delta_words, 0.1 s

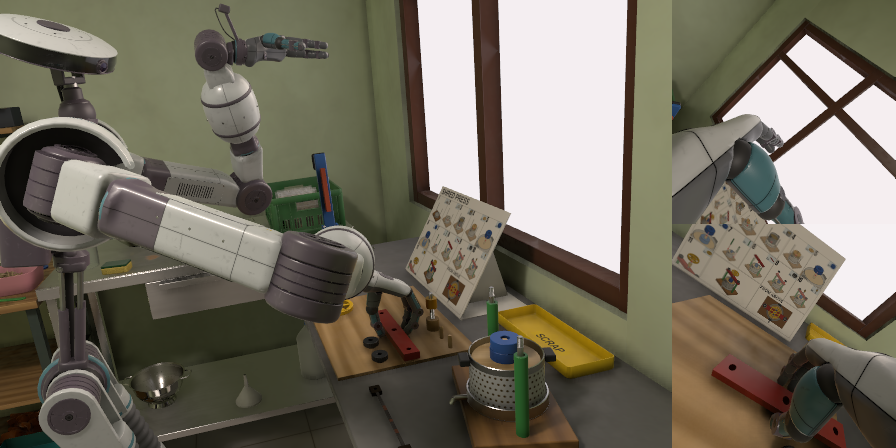R 77 600 1208, 1 100 0, 98 -1 21, 44, tips 22 25 153, 34 90 155, 9 90 155. L -54 -90 1429, 92 17 -36, -36 -3 -93, 119, tips 21 14 152, 30 -130 154, 6 -130 154. Base. Camera 631, -3 26 97, 99 11 0

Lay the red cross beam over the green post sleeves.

R right 0 close 8t500504500i500494500m500495500 L right 0i500500500m500500500 B500500500
